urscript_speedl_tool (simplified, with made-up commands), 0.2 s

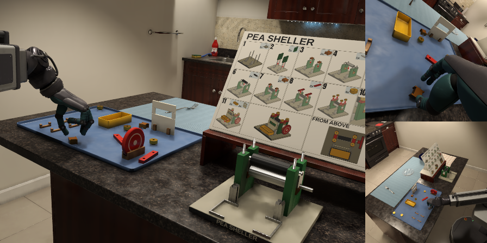R -299 337 949, -1 100 0, 90 1 43, 33, tips 15 24 122, 24 71 123, 6 72 123, -9 31 79, -18 32 71. Base. Camera 381, 2 29 96, 100 -7 0

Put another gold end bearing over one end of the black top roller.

speedl(in_tool([-0.001, -0.002, 0.062, -0.02, -0.01, 0.00]), a=5)
rq_move(166)
set_thumb([0.000, 0.000, 0.000])
set_index([0.000, 0.000, 0.000])
set_middle([0.000, 0.000, 0.000])
set_ring([0.000, 0.000, 0.000])
set_little([0.000, 0.000, 0.000])
set_base([0.000, 0.000, 0.00])
